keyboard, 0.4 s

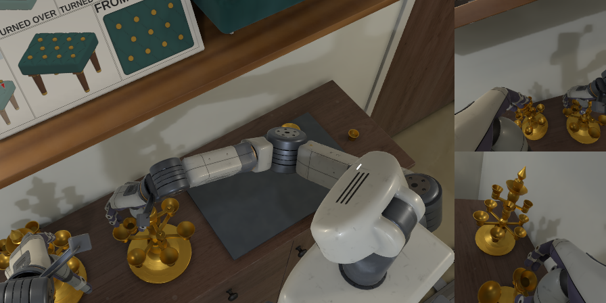R -224 1105 546, -4 99 -14, -95 0 30, 46, tips 15 16 125, 24 77 126, 7 77 126, -10 40 63, -21 39 59. L -269 830 335, 25 94 24, 68 0 -73, 96, tips 15 12 123, 21 -106 124, 4 -106 125, -13 -107 122, -28 -104 102. Base. Camera 1351, 1 83 56, 100 -1 0

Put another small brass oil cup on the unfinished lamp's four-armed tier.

R> d11 r45 w9 x1 index -1 0 0 ring 0 0 2
